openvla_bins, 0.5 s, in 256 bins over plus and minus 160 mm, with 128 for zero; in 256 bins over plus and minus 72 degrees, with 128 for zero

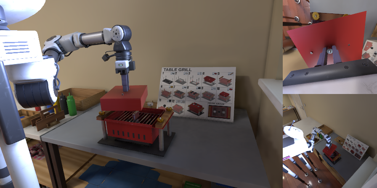R -66 -26 764, 6 96 28, 13 -28 95, 17. Base. Camera 423, -6 -96 -28

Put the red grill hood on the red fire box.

152 145 122 125 93 118 0 128 128 128
